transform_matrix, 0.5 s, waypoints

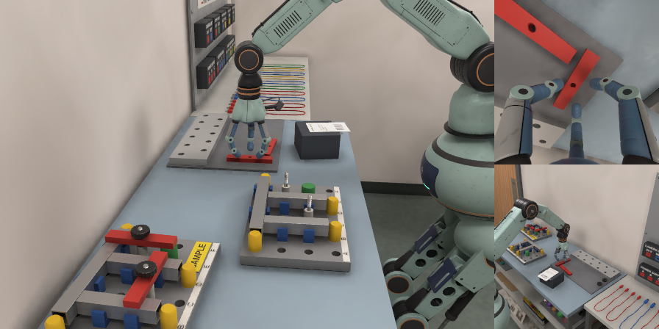R 555 74 892, -1 1 -100, -1 100 1, 47, tips 0 -31 146, 28 16 147, -28 16 147. Base. Camera 425 1221 1370, 11 -91 -41, -99 -12 0
matrix: -1.000 -0.007 -0.005 0.555 -0.007 1.000 0.010 0.074 0.005 0.010 -1.000 0.892; gripper: 0.047; thumb: 0.000 -0.031 0.146; index: 0.028 0.016 0.147; middle: -0.028 0.016 0.147
base: 0.000 0.000 0.000

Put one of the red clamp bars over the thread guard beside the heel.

matrix: -1.000 -0.007 -0.006 0.554 -0.007 1.000 0.010 0.073 0.005 0.010 -1.000 0.872; gripper: 0.048
